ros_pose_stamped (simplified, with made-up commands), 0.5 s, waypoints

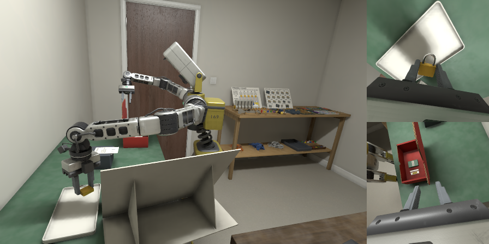R 515 -263 234, -9 54 -84, 99 16 0, 40. L 470 547 74, 0 0 -100, -59 -81 0, 39. Base. Camera 157 1174 517, -4 -96 -28, -100 3 6
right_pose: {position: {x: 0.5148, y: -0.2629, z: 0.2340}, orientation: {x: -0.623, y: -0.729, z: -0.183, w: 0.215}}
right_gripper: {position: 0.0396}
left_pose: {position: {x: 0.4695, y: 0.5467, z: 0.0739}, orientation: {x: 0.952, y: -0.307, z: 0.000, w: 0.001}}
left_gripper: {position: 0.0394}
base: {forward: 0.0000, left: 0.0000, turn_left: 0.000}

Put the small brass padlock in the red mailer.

right_pose: {position: {x: 0.5147, y: -0.2631, z: 0.2341}, orientation: {x: -0.623, y: -0.729, z: -0.183, w: 0.215}}
left_pose: {position: {x: 0.4500, y: 0.4273, z: 0.1332}, orientation: {x: 0.973, y: -0.231, z: 0.002, w: 0.000}}
left_gripper: {position: 0.0278}
